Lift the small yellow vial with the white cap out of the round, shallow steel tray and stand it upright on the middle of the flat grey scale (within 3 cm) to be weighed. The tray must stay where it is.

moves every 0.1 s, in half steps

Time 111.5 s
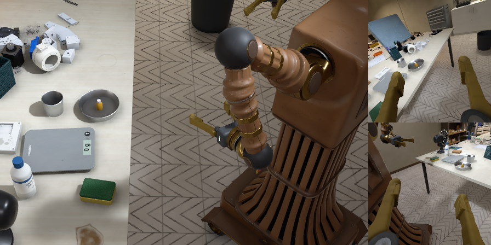C549 R577773614443521420429536560100e645693645 L528767492448518583585504553100e539688461

R503498496 L504498499
L503500496
hold
hold
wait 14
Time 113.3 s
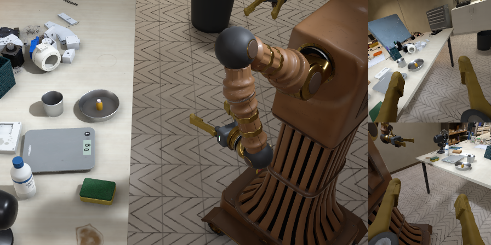C549 R577772614443521420429536560100e644693645 L528767492448518583585504553100e539687461

hold
hold
hold
hold
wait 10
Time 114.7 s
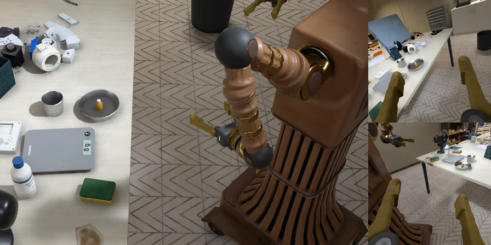C549 R577772614443521420429536560100e644693645 L528767492448518583585504553100e539687461

hold
hold
hold
hold
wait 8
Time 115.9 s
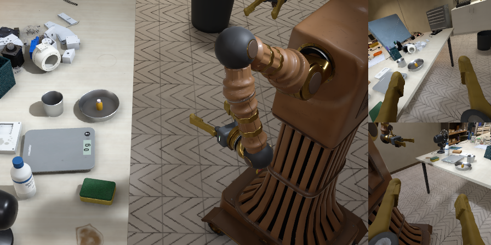C549 R577772614443521420429536560100e644693645 L528767492448518583585504553100e539687461

hold
hold
hold
hold
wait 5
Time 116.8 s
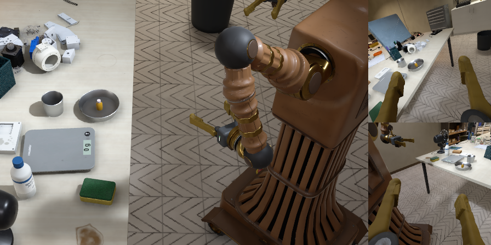C549 R577772614443521420429536560100e644693645 L528767492448518583585504553100e539687461

hold
hold
hold
hold
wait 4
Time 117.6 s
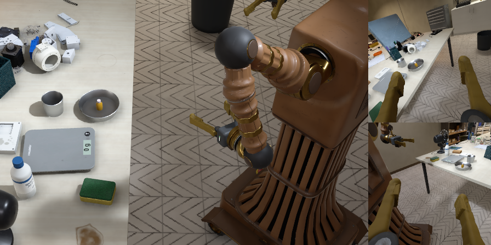C549 R577772614443521420429536560100e644693645 L528767492448518583585504553100e539687461

hold
hold
hold
hold
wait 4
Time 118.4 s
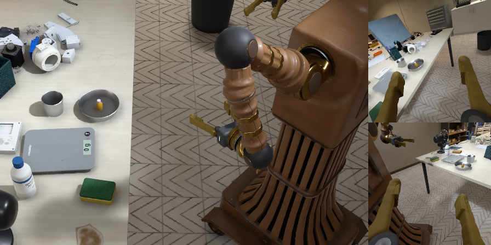C549 R577772614443521420429536560100e644693645 L528767492448518583585504553100e539687461

hold
hold
hold
hold
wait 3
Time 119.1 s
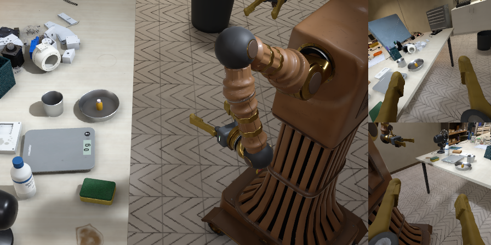C549 R577772614443521420429536560100e644693645 L528767492448518583585504553100e539687461

L490504503498498498460e486494530
L474510512497496495460e471498550
L448520525493492491460e456498579
L428528536490490488500e463492592
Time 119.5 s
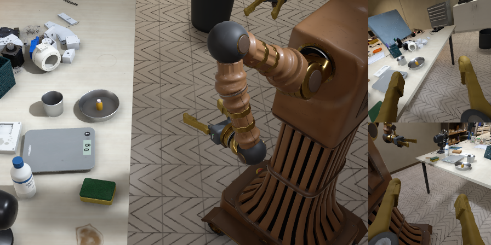C549 R577772614443521420429536560100e644693645 L522769495446522581584502555100e535688466

L413534546486486482500e478480598
L405536557485480480500e493468604
L402536565481476475460e504462612
L404536567480474473475e509464620
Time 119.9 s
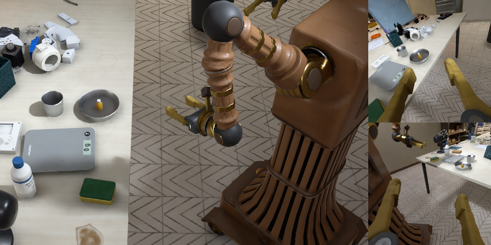C549 R577773614443521420429536560100e645693645 L507775503443534574579498562055e532685480

L404536567478474471500
L406536567476472470500
L407536568476472470500
L409536568476472470500
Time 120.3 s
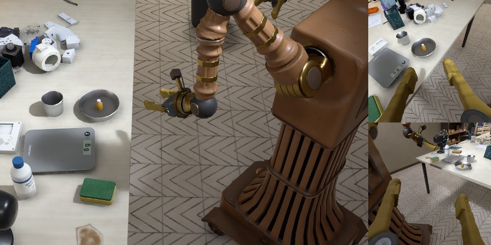C549 R577772614443521420429536560100e645693645 L488783517440556558566494574050e535680499

L411538568478472471500
L411540570478472471500
L411544570478474471500e492534596
L411546572478474473500e480544572
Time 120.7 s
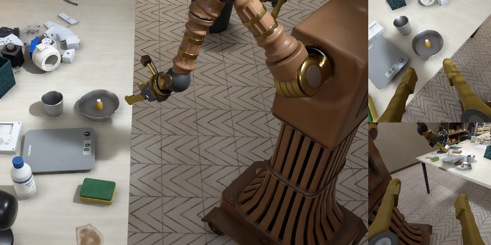C549 R577772614443521420429536560100e645693645 L473790529444573540553494584050e537681515

L415552571478476473500e460554537
L419558569480476473500
L424564564481478477500
L425564556482480481500
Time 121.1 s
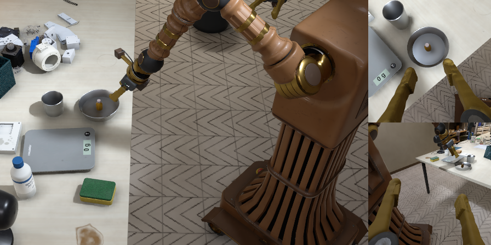C549 R577772614443521420429536560100e645693645 L459802542454585524541497591050e530689517

L434558541486484486500
L444552526489488490500
L462542511495492495500
L479532505
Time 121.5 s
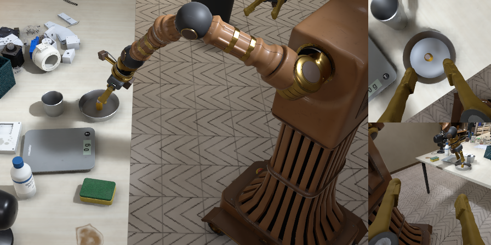C549 R576772614443521420429536560100e645693645 L449811547458589516535500594050e518704507

L492518501
hold
hold
hold
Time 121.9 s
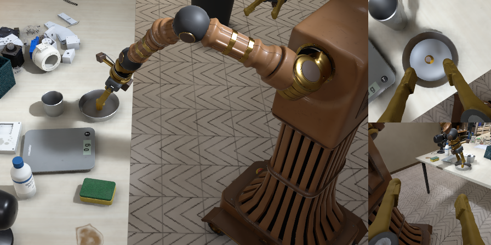C549 R577772614443521420429536560100e645693645 L448813548458589516534500594050e516707507

hold
hold
hold
L506496499
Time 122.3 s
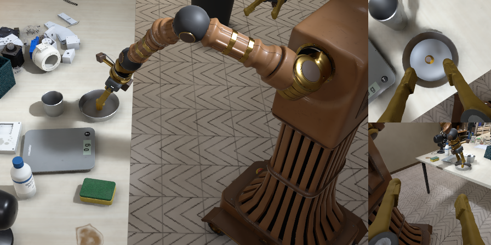C549 R576772614443521420429536560100e645693645 L448813548458589516534500594050e516707507

hold
hold
hold
hold
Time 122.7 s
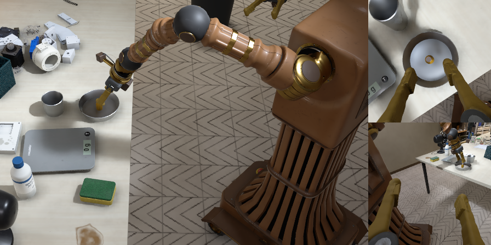C549 R576772614443521420429536560100e645693645 L448813547458589516534500594050e516706507

hold
hold
hold
hold
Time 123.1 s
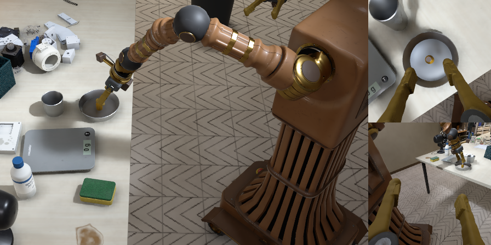C549 R576772614443521420429536560100e645693645 L448813547458589516534500594050e516706507

hold
hold
L502512502
L495526505e481554518
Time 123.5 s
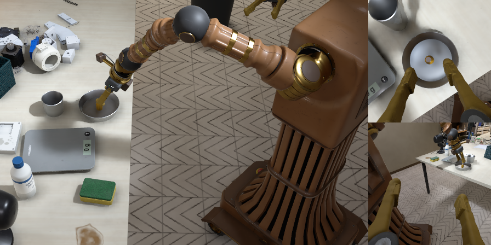C549 R577772614443521420429536560100e645693645 L448814548458589516534500594050e516707507

L489542507e477572523
L485548508
L485546508
L487540506
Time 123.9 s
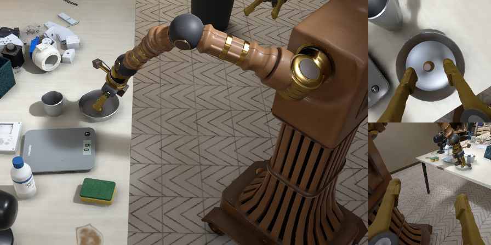C549 R576772614443521420429536560100e645693645 L444822549458589515534500594050e514715509

L491530505
L496522501
L500512500
hold
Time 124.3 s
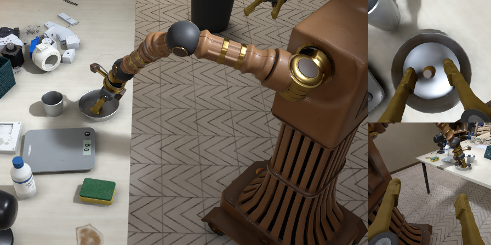C549 R576772614443521420429536560100e645693645 L442826550458589516534500594050e512721510

hold
hold
hold
hold
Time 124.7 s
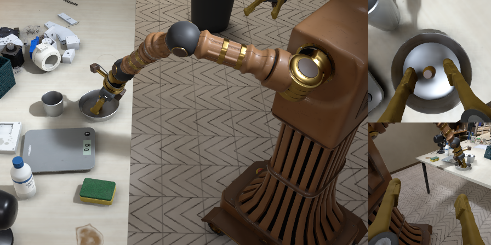C549 R576772614443521420429536560100e645693645 L442826550458589516534500594050e512721510

hold
hold
hold
hold
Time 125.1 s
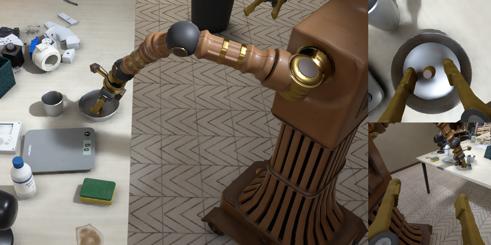C549 R576772614443521420429536560100e645693645 L442826550458589516534500594050e512721510

hold
hold
hold
L506496501500500502464
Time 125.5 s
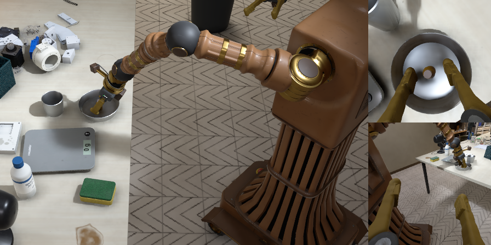C549 R576772614443521420429536560100e645693645 L442826550458589516534500594050e512721510

hold
hold
L508498499
hold
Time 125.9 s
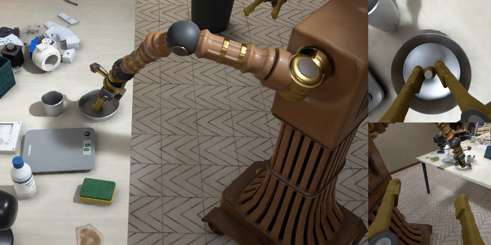C549 R576772614443521420429536560100e645693645 L442826550457589516534500594020e512721510

hold
L506490499500500500492
L506476499
L505456497
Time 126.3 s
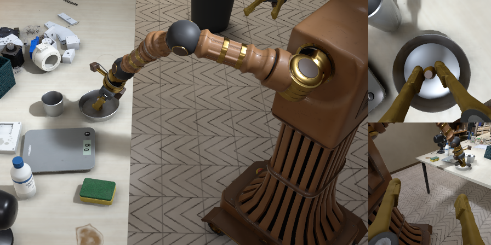C549 R576773614443521420429536560100e645693645 L442824550457589515534500594020e512720510

L503436492500498502500
L494428475500494502500
L481430451500490500500
L465442422500486500500
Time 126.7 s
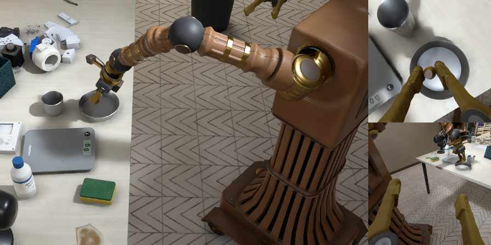C549 R577772614443521420429536560100e645693645 L440813545457589514530500595020e514713504

L452456400500482500500
L443472387500480502500
L439482378500478502500
L439492376500476502500
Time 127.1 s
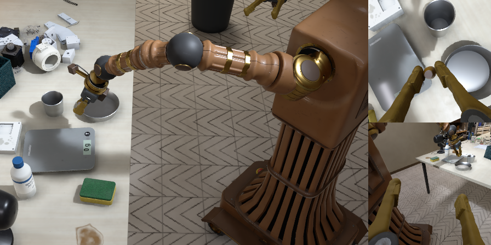C549 R577772614443521420429536560100e645693645 L431809529455589510520500598020e513716490

L441500376500476502500
L444508383498478502500
L451518394498482502500
L462528414500486502500
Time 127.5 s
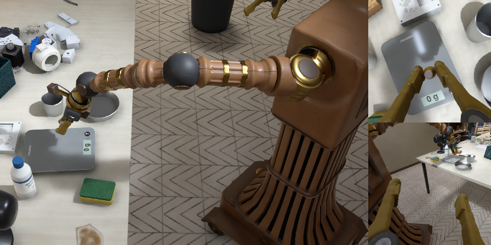C549 R577772614443521420429536560100e645693645 L418811507455589503506500600020e511725483

L477538438500490502500
L491540462
L503536482
L507524495
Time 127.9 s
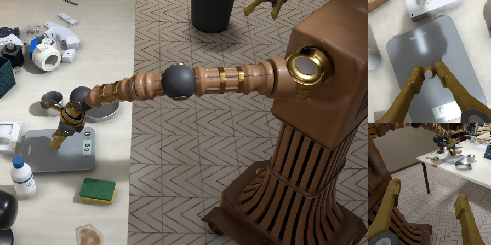C549 R576772614443521420429536560100e645693645 L415819501454589501503500600020e510735483

L510510497500498500500
L510500499
hold
hold
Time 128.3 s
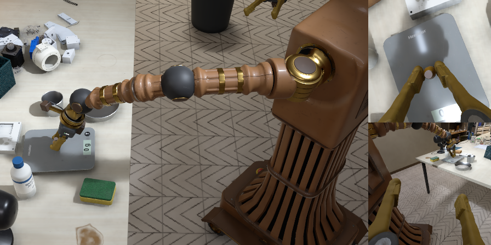C549 R576772614443521420429536560100e645693645 L415820501455589501502500600020e510737484

hold
hold
hold
hold
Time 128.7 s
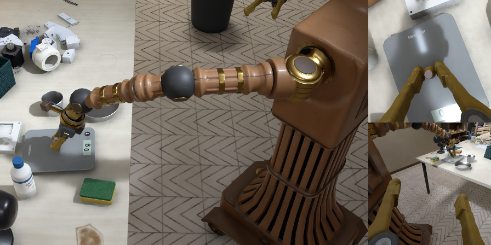C549 R576772614443521420429536560100e645693645 L415820501455589501502500600020e510737484

hold
hold
hold
hold
